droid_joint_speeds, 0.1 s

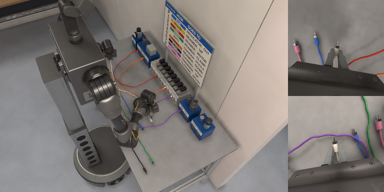R joints 5 20 -45 106 23 -108 117, 351 -225 43, -2 -27 -96, -100 10 -1, 14. L joints -18 15 6 115 -4 -90 72, 321 417 53, 12 28 -95, 93 -38 1, 14. Torso joints 936. Base. Camera -50 -907 1437, 26 51 -82, 89 -45 0

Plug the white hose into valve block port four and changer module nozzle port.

[-0.22, 0.31, 0.33, 0.41, 0.04, -0.04, -0.43, 1.00, -0.53, 0.10, -0.24, 0.57, -0.12, 0.00, 0.39, 1.00, -0.001, 0.000, 0.000, 0.00]
